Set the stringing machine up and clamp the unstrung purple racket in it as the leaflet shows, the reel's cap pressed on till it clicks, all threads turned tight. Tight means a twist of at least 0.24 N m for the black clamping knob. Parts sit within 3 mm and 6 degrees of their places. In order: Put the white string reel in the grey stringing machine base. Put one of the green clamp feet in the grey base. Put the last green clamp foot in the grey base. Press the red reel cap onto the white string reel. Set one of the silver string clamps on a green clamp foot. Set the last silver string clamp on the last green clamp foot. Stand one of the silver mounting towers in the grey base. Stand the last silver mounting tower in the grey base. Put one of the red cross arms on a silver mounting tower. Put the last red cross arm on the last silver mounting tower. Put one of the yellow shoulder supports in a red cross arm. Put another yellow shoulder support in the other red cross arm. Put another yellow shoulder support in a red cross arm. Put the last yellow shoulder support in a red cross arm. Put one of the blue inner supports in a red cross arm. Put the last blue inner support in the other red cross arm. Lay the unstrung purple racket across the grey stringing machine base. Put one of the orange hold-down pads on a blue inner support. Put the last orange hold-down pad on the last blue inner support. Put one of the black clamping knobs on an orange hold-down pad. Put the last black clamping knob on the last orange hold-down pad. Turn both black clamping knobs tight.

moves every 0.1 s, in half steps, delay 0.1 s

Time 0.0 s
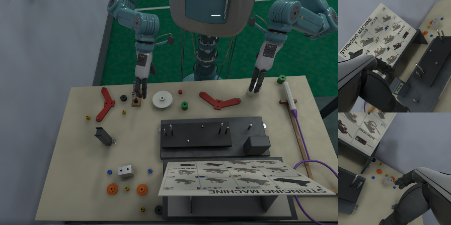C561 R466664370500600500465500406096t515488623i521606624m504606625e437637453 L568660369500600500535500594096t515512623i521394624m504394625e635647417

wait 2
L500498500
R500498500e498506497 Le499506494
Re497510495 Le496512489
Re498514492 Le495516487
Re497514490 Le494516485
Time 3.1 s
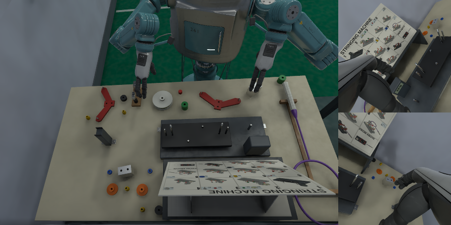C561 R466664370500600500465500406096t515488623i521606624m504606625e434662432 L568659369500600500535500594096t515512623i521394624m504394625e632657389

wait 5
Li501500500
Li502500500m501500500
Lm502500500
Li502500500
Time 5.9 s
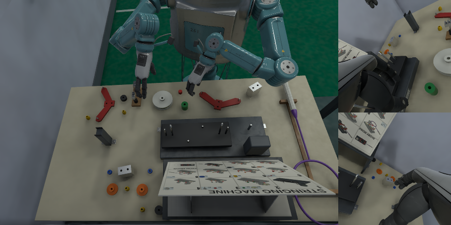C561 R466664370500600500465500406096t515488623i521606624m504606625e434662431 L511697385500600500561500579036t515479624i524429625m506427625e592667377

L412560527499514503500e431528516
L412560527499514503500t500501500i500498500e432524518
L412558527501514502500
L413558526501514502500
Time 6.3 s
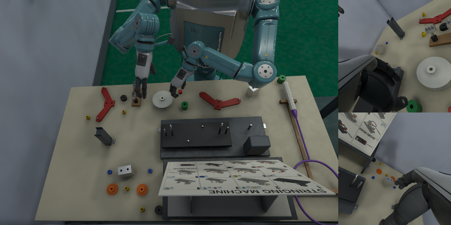C561 R466664370500600500465500406096t515488623i521606624m504606625e434662431 L493710391500600500569500572035t515479624i524428625m506428625e577673380

L417554524498514501500
L429548521498512501500
L443538516499508503500
L468522509501504502500
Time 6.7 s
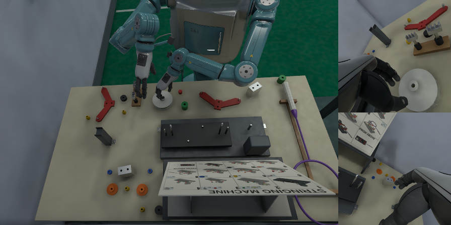C561 R466664370500600500465500406096t515488623i521606624m504606625e434662431 L476721396501600500576499565036t515479624i524428625m506428625e563678386

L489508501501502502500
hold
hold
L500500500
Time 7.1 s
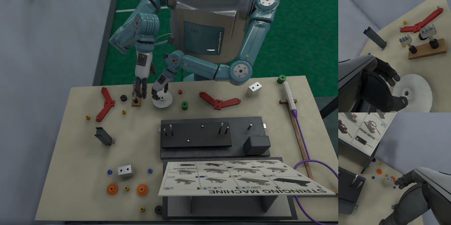C561 R466664370500600500465500406096t515488623i521606624m504606625e434662431 L471724397500600500577500564036t515479624i524428625m506428625e560679388

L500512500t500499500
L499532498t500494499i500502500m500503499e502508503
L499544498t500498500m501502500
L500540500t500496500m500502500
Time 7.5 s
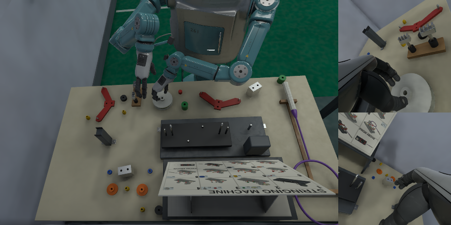C561 R466664370500600500465500406096t515488623i521606624m504606625e434662431 L471727397500600500577500564034t515477624i524428625m506428625e560680389

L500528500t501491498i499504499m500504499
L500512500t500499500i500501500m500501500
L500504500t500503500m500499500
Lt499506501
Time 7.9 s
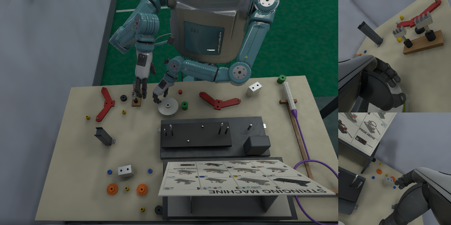C561 R466664370500600500465500406096t515488623i521606624m504606625e434662431 L471733397500600500577500564023t516470623i523431625m506432624e561683390

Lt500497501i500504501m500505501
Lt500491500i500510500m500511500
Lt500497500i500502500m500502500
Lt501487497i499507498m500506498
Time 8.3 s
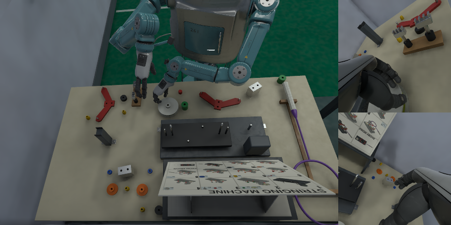C561 R466664370500600500465500406096t515488623i521606624m504606625e434662431 L471733397500600500577500564021t515471624i524434626m506435626e561683390

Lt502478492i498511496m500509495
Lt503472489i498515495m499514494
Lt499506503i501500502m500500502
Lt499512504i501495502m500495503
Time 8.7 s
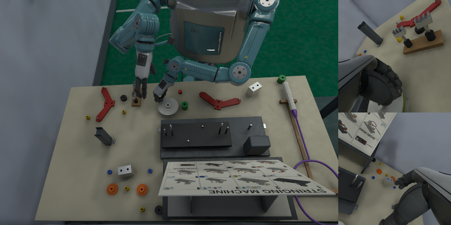C561 R466664370500600500465500406096t515488623i521606624m504606625e434662431 L471733397500600500577500564000t517453619i522444623m506445621e561683390

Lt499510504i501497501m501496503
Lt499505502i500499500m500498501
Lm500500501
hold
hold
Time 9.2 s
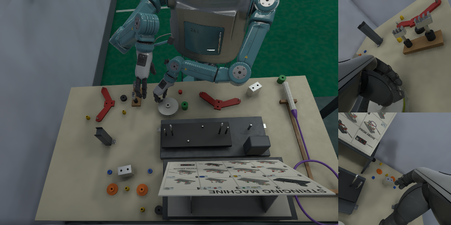C561 R466664370500600500465500406096t515488623i521606624m504606625e434662431 L471733397500600500577500564009t515465625i523441625m506441625e561683390

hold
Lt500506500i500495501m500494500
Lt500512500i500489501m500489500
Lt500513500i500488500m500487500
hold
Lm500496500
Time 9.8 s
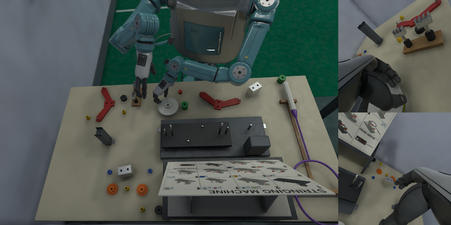C561 R466664370500600500465500406096t515488623i521606624m504606625e434662431 L471733397500600500577500564031t515476625i523430625m506430625e561683390

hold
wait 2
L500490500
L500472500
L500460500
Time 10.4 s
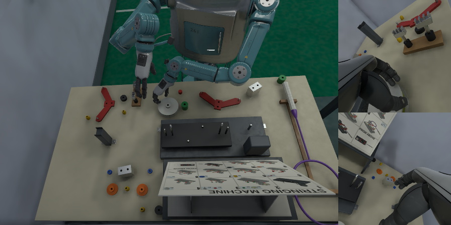C561 R466664370500600500465500406096t515488623i521606624m504606625e434662431 L471733397500600500577500564036t515479625i523428625m506428625e561683390

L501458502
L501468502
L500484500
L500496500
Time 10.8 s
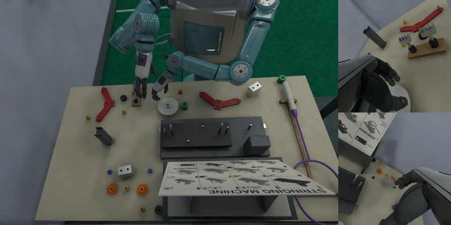C561 R466664370500600500465500406096t515488623i521606624m504606625e434662431 L471725397500600500577500564036t515479625i523428625m506428625e560680388

hold
hold
L516500475e518490487
L530500451
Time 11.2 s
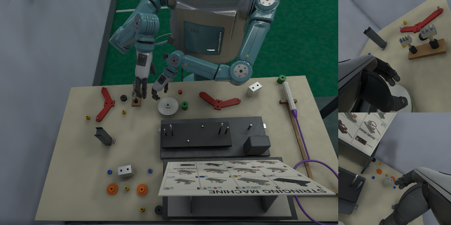C561 R466664370500600500465500406096t515488623i521606624m504606625e434662431 L472724397500600500577500564036t515479625i523428625m506428625e560679388

L538500442
L534500451500500500500
L520500470
hold
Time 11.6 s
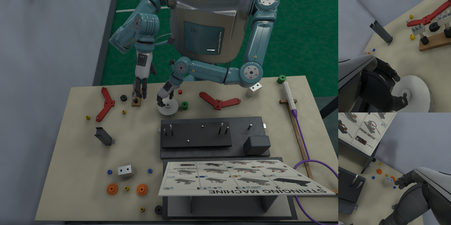C561 R466664370500600500465500406096t515488623i521606624m504606625e434662432 L479724386500600500577500564036t515479625i523428625m506428625e569678384

hold
L500500500
hold
L500512500
L500532500
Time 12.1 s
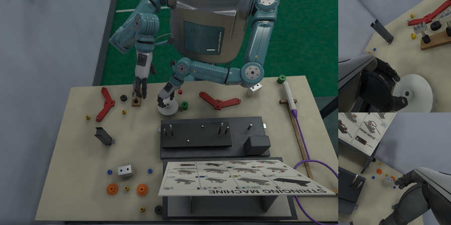C561 R466664370500600500465500406096t515488623i521606624m504606625e434662432 L479724386500600500577500564036t515479625i523428625m506428625e570677384

L500544500
L500540500
L501528502
L500512500
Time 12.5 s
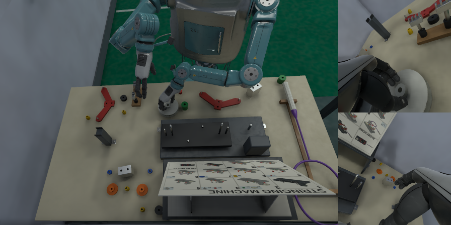C561 R466664370500600500465500406096t515488623i521606624m504606625e434662432 L479732386500600500577500564036t515479625i523428625m506428625e570681385

hold
hold
Lt500493500i500505500m500506500
Lt500487500i500510500m500511500
Li500511500m500512500
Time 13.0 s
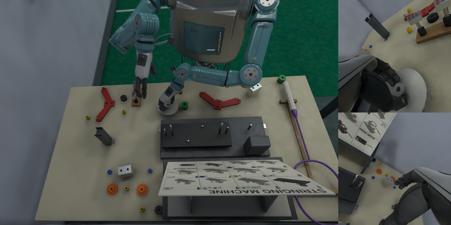C561 R466664370500600500465500406096t515488623i521606624m504606625e434662432 L479733386500600500577500564030t515476625i523430625m506431625e570682386

Lt500494500i500505500m500505500
L500502500t501494498m500502499
Lt502482494i499507497m500507496
Lt503473490i498512496m499512495
Lt503472489i498513495m499513494
Lt503471488i498515495m499513494
hold
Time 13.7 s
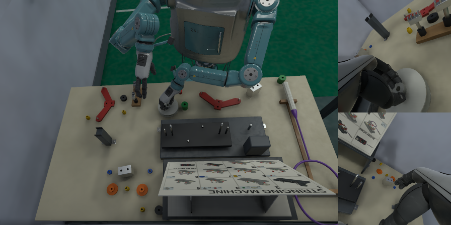C561 R466664370500600500465500406096t515488623i521606624m504606625e434662432 L479733386500600500577500564018t515469624i524435625m506437625e570682386

hold
L503466498m500513494e500478488
L511430496e506462478
L532410487e526454472
L554414479
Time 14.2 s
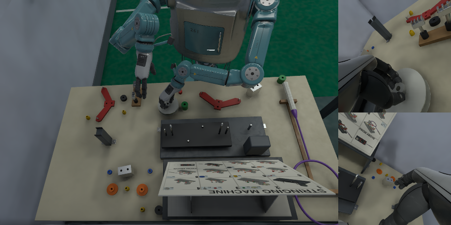C561 R466664370500600500465500406096t515488623i521606624m504606625e434662431 L480726385500600500577500564017t515469624i525435625m506437625e571678384

L574428468t504473489
L588446464
L598464461
L603474458e607474495
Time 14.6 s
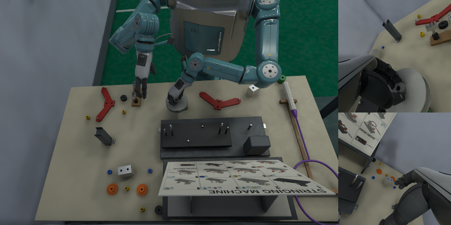C561 R466664370500600500465500406096t515488623i521606624m504606625e434662432 L494711380499600500577501564017t515469624i525435625m506437625e585671378

L603480458e609474503
L603482458e608476513
L603484458e607476523
L603484458e604474531
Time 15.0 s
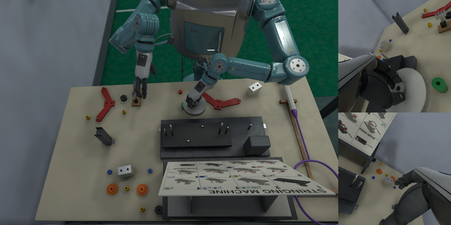C561 R466664370500600500465500406096t515488623i521606624m504606625e434662431 L516707371499600500577501564017t515469624i525435625m506437625e608666379

L603484458e599472538
L603484458
L603484458
L603484458
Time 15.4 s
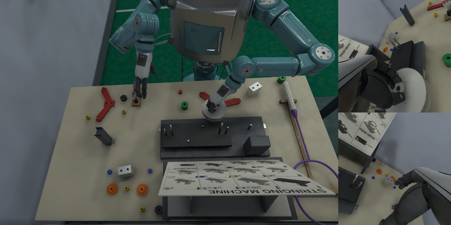C561 R466664370500600500465500406096t515488623i521606624m504606625e434662432 L538704362500600500577500564017t515469624i525435625m506437625e629661387

L603484458
L603484458
L601484459
L593488462t504474490i497515495m500512495
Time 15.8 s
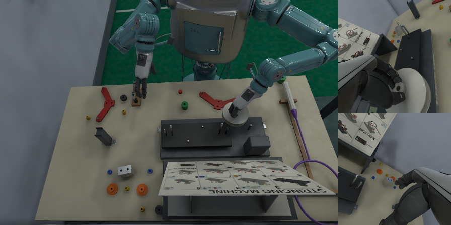C561 R466664370500600500465500406096t515488623i521606624m504606625e434662432 L562700353500600500577500564017t515469624i525435625m506437625e648654402

L573510471
L548530480
L523526492
L508510498
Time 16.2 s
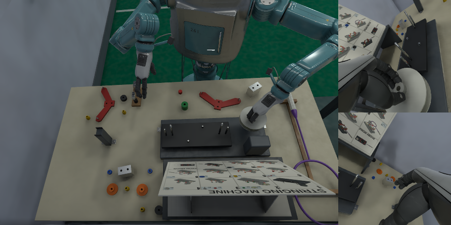C561 R466664370500600500465500406096t515488623i521606624m504606625e434662432 L575702348499600500577500564018t515469624i524435625m506437625e651653407

hold
hold
hold
L500516500498500501500
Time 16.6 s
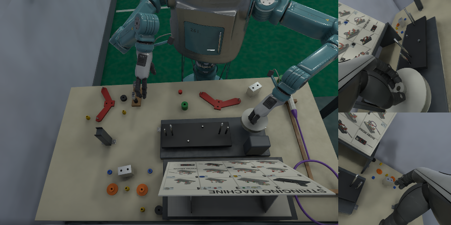C561 R466664370500600500465500406096t515488623i521606624m504606625e434662432 L576703347500600500577500564018t515469624i524435625m506437625e652653407

L500530500
L501534502
L501526502498500501500
L501518502
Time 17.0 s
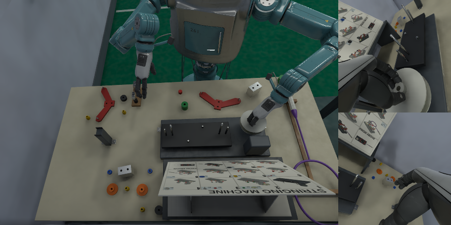C561 R466664370500600500465500406096t515488623i521606624m504606625e434662432 L576709347499600499577501564018t515469624i524435625m506437625e652654407

L500510500
L500510500
L500510500
hold
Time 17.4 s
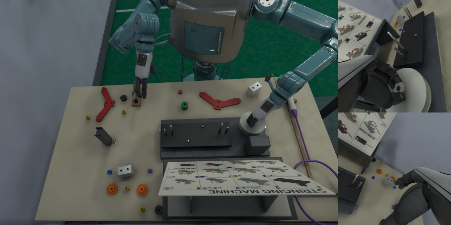C561 R466664370500600500465500406096t515488623i521606624m504606625e434662432 L577712347499600499577502564018t515469624i524435625m506437625e652654407

hold
hold
L500514500
L500530500
L500542500
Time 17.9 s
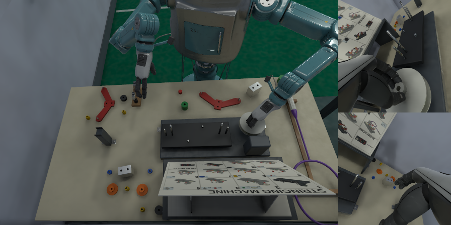C561 R466664370500600500465500406096t515488623i521606624m504606625e434662432 L577713347499600499577502564018t515469624i524435625m506437625e652655407

L500544500
L500540500
L500532500t502480493i498512496m500509496
L500516500t501493498i499504499m500503499
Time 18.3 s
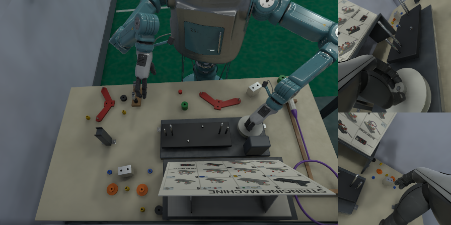C561 R466664370500600500465500406096t515488623i521606624m504606625e434662432 L577722347499600499577502564018t515469624i524435625m506437625e651657406

Lt500501500i500499500m500499500
L500502500t500501500m500499500
Lt500501500i500498500m500498500
Lt500502500i500498500m500498500
Lt500505500i500495500m500496500
Lt500506500i500497500
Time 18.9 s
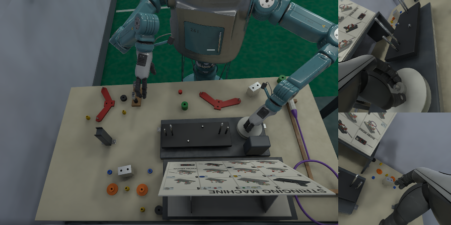C561 R466664370500600500465500406096t515488623i521606624m504606625e434662432 L577724347499600499577502564023t515471624i525432625m507434626e650658406

Li499500500
Lt500505500
hold
hold
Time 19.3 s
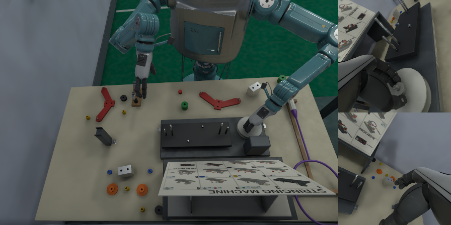C561 R466664370500600500465500406096t515488623i521606624m504606625e434662432 L576724347499600499577502564030t515476624i524431625m507431626e650658406

Lt501502501
Lt501501501
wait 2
L491474505t501507500i500494500m500494500
L479450512t501513500i500489500m500489500e501482497
L450458526t500509500
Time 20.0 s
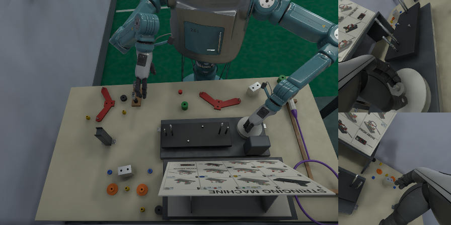C561 R466664370500600500465500406096t515488623i521606624m504606625e434662432 L576723348499600499577501564033t515478625i524430626m507430626e650658406

L423484539t499504500
L409502546502500499500
L407508547
L407510547
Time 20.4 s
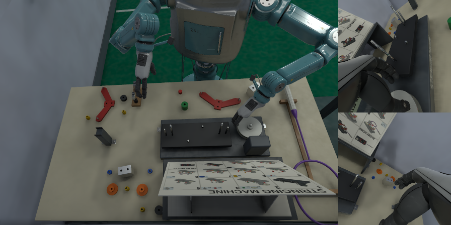C561 R466664370500600500465500406096t515488623i521606624m504606625e434662432 L562718355499600499577501564051t515487625i524420626m507420626e646659401

L409510546
L409510546e434534457
L408512549
L407510547500500500500
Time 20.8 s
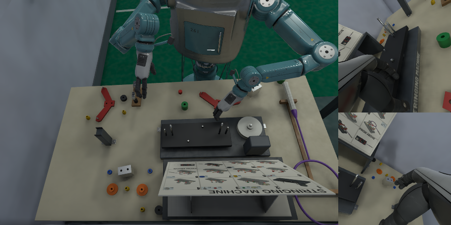C561 R466664370500600500465500406096t515488623i521606624m504606625e434662431 L543720365500600499577501564051t515486625i524420625m507420626e634667392

L407510547
L409510546
L410512548e405532478
L412510547500500500500e403526483
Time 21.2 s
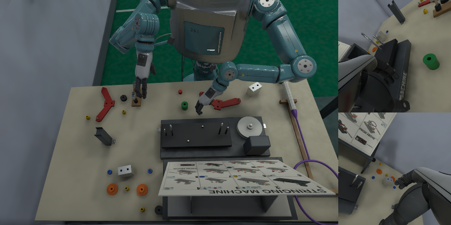C561 R466664370500600500465500406096t515488623i521606624m504606625e434662431 L523722374500600499577500564051t515486625i524420625m507420626e615676385

L416510543e406524491
L427508537
L441506531
L467504519
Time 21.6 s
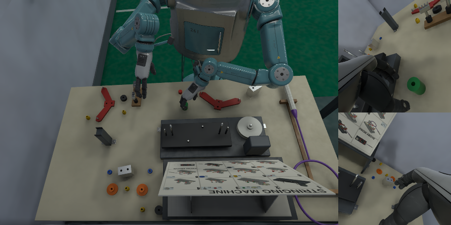C561 R466664370500600500465500406096t515488623i521606624m504606625e434662431 L505724383500600500577500564051t515486625i524420625m507420626e596681382

L488502507
hold
hold
hold
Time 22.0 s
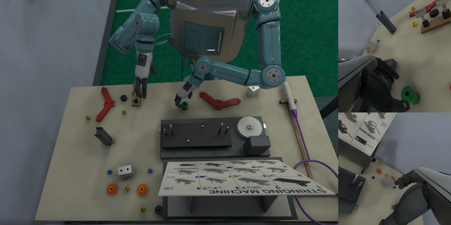C561 R466664370500600500465500406096t515488623i521606624m504606625e434662431 L501725386500600499577500564051t515486625i524420625m507420626e591682383

L500528500t500496500i500501500m500501500
L500556500t501492499i500503500m500503499
L500560500502500499500t500497500i500501500m500501500
L500546500t500494499i500503499m500503499
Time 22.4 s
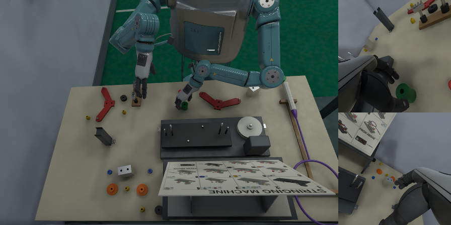C561 R466664370500600500465500406096t515488623i521606624m504606625e434662431 L501732386500600500577500564045t515482624i524422626m507422625e592685384

L500526500t500502500i500501500m500501500
L500510500
hold
Lt500498500i500502500m500502500
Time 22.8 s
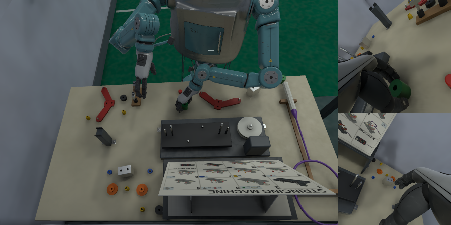C561 R466664370500600500465500406096t515488623i521606624m504606625e434662431 L501737386500600500577500564044t515482624i524423625m507423625e592688386

Lt500492500i500508500m500508500
Lt500499500i500502500m500502500
Lt500492499i500504499m500503499
Lt499500500i500502500m500502500
Lt500497500i500505500m500504500
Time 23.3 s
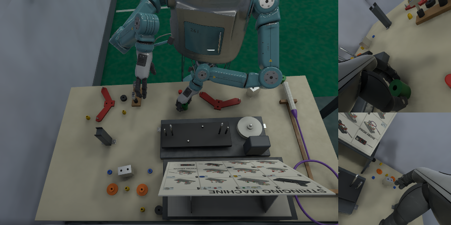C561 R466664370500600500465500406096t515488623i521606624m504606625e434662431 L501737386500600500577500564035t515478624i524427625m507427625e592688386

Lt500498501
Lt500500501i500505500m500504500
Lt501493498i500503499m500503499
Lt502482495i499508498m499507498
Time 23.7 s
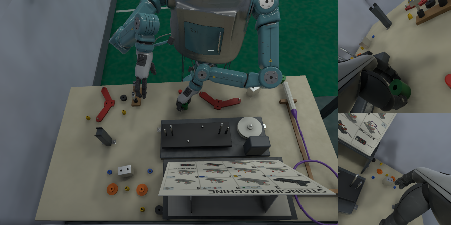C561 R466664370500600500465500406096t515488623i521606624m504606625e434662431 L501737386500600500577500564031t515477625i524431626m507431625e592688386

Lt503473491i498511497m499510496
Lt502477493
Lt502477493i498514496m500511496
Lt502479494m500510497
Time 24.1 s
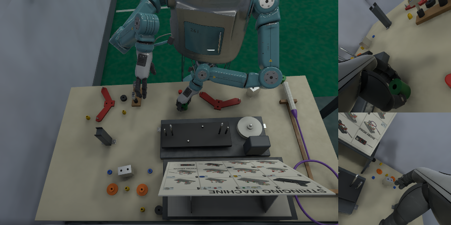C561 R466664370500600500465500406096t515488623i521606624m504606625e434662431 L501737386500600500577500564026t515473624i524431625m506432625e592688386

Li499513497
Lt502480494i499512497m500509497
L501484497t502482495i499511498m500508498
L501456493t502483495i498510497m500507497e501474486
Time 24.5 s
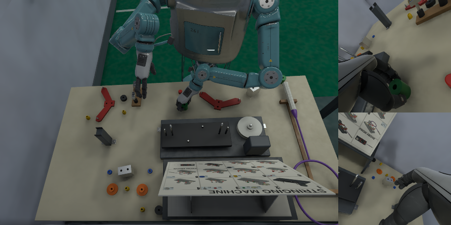C561 R466664370500600500465500406096t515488623i521606624m504606625e434662431 L501737386500600500577500564026t515474624i524432625m506433625e592688386

L501434477t501484496m500506498e502460478
L500428452t501485496i498509497e507454475
L504436429500500500500e511454478
L504450413i499509498e513458481
